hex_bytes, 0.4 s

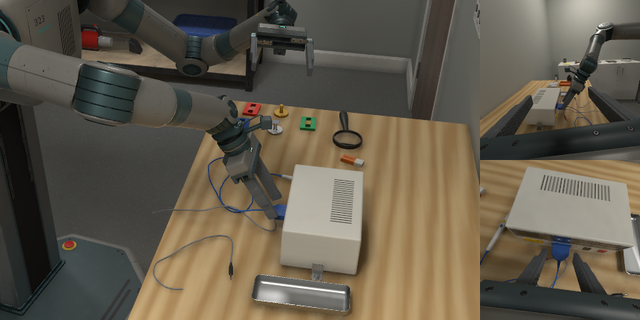R 91 957 1216, 49 87 -8, -17 0 -99, 60. L 116 750 1501, -3 13 -99, -100 -8 2, 128. Camera 1824, 1 57 82, 100 -2 0

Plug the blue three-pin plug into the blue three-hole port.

4EC7A05FB7917AF8E0A88802805800800800800000
